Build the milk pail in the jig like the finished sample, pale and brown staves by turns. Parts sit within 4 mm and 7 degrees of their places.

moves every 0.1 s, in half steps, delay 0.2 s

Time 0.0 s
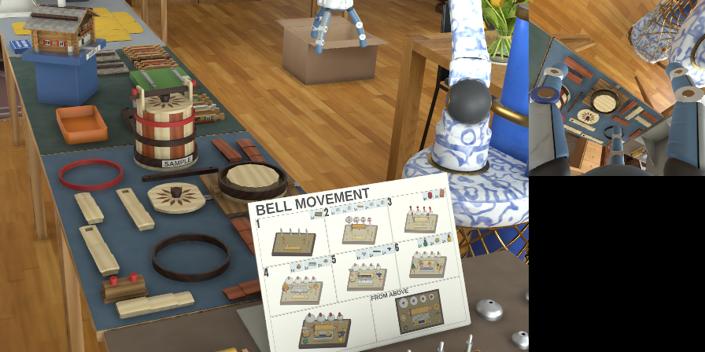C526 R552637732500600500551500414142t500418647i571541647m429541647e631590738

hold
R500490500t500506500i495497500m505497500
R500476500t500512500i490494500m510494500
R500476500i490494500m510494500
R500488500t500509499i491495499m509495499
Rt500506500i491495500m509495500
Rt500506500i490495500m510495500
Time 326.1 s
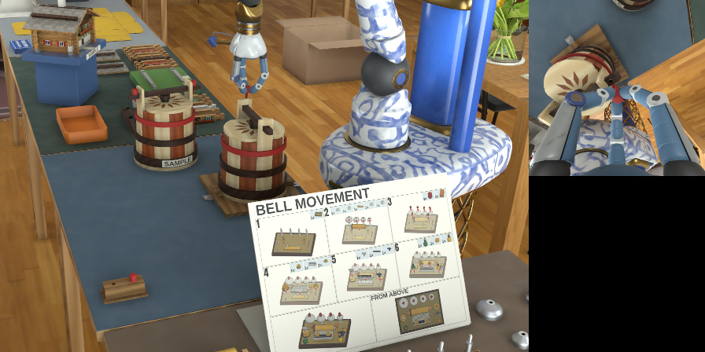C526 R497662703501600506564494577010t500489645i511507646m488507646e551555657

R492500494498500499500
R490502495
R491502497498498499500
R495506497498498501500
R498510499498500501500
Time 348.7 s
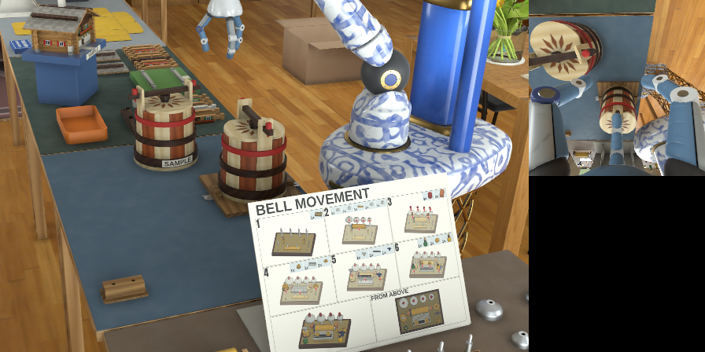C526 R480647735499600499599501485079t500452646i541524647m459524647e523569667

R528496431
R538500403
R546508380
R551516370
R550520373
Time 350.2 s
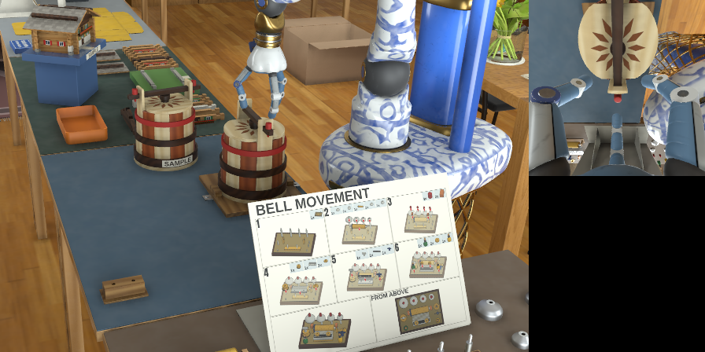C526 R508660666499600501599501485079t500452646i542524647m459524647e570559628

hold
hold
hold
R499510498
R501522498
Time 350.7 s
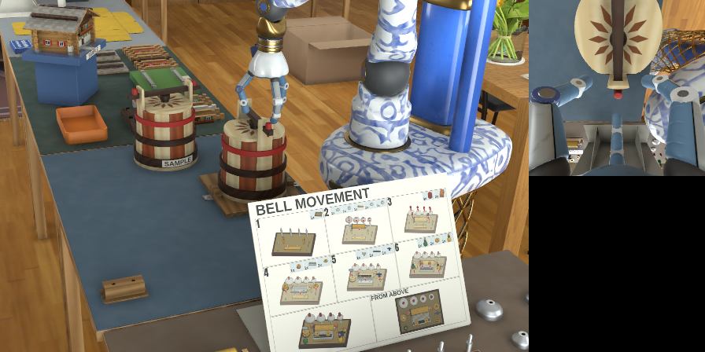C526 R509661664499600500599501485079t500452646i542524647m459524647e571559627

R501536498
R502542499
R499536502
R497526503
R497514505
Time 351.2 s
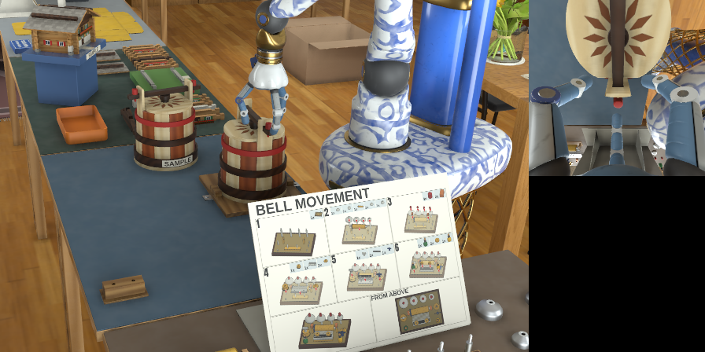C526 R509669664499600500599501485079t500452646i542524647m459524647e567559629

R498504509
R498500509
R497500505
R499500502
hold
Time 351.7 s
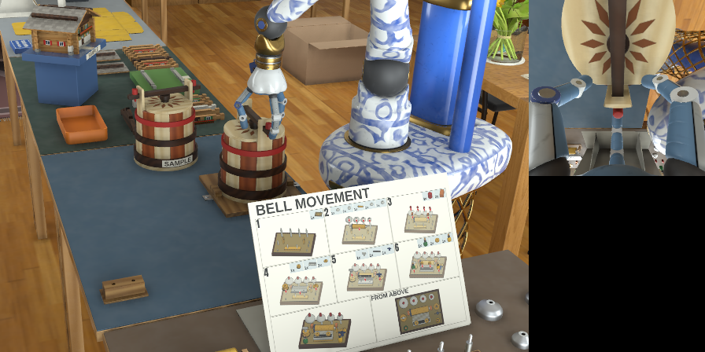C526 R508672665499600500599501485079t500452646i542524647m459524647e563558631

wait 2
R498498501
R499498502
R499500502
R499500504e498496509
hold
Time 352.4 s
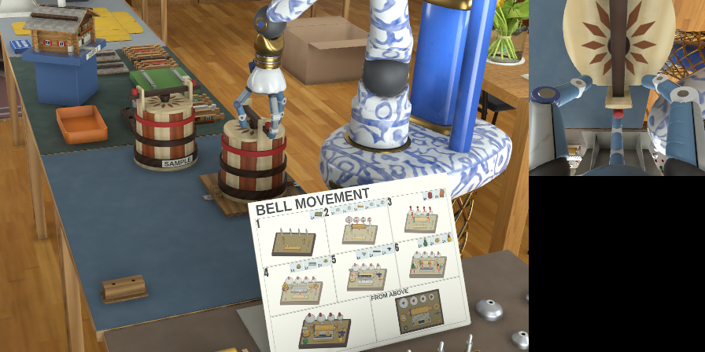C526 R508671666499600500599501485080t500452646i542524647m459524647e563558631

hold
hold
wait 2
R499500498
R501498496
R502492493
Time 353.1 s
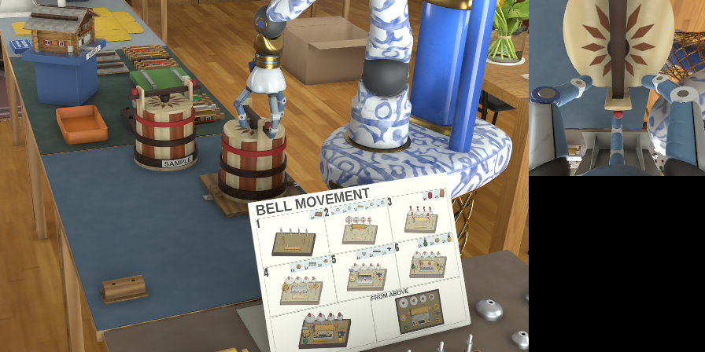C526 R508672666499600500599501485080t500452646i542524647m459524647e563558632

R504484493
R503470495
R501456496
R491446490
R478444483e512514469
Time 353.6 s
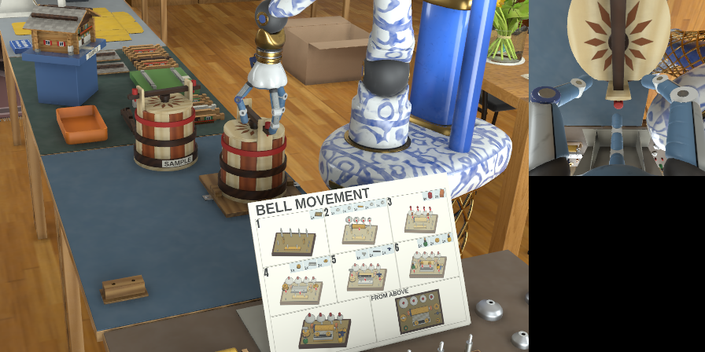C526 R509667665499600500599501485080t500452646i542524647m459524647e566558630

R455452469e490520465
R437458456e470528457
R423464446e455534455
R418468443
R419472445
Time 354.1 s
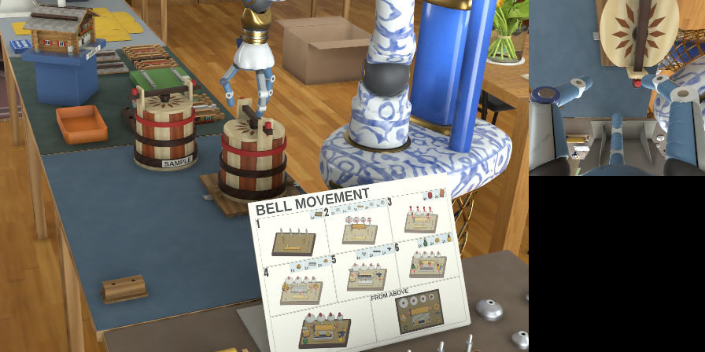C526 R498654657499600501599501485080t500452646i542524647m459524647e567562622

R424474449
R444480460
R463488475
R482494489
hold
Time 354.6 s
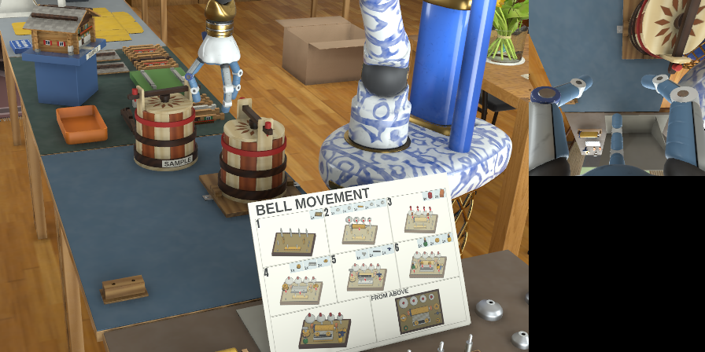C526 R481648644500600501599500485080t500452646i542524647m459524647e556569615

hold
hold
hold
hold
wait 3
R500498500
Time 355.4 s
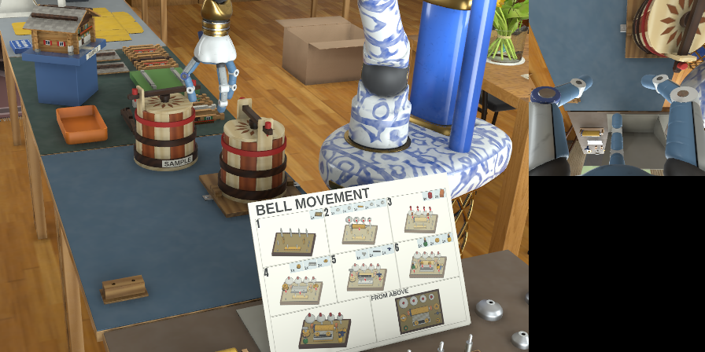C526 R479648643499600500599501485080t500452646i542524647m459524647e555569615

hold
hold
hold
hold
hold
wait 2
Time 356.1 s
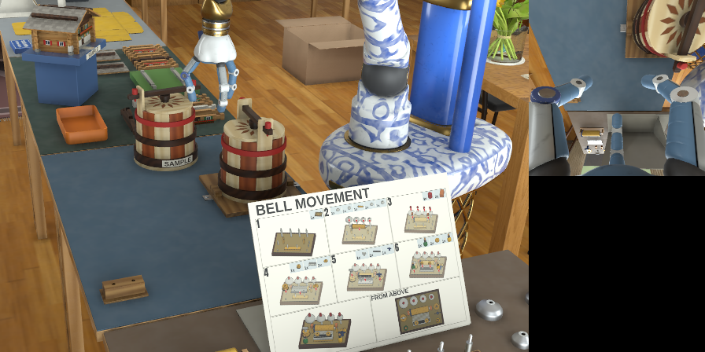C526 R479647643499600500599501485080t500452646i542524647m459524647e555569615

done
